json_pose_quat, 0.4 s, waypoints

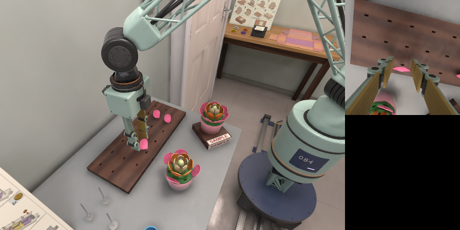R 565 -651 93, -1 4 -100, -100 -10 1, 45. Camera 907 -343 636, -65 -33 -68, -48 88 3
{"arm": {"position": [0.565, -0.651, 0.093], "rotation": [0.013, -0.740, 0.672, 0.019], "gripper": 0.045}}

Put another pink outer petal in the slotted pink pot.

{"arm": {"position": [0.633, -0.548, 0.151], "rotation": [0.022, -0.872, 0.486, 0.055]}}
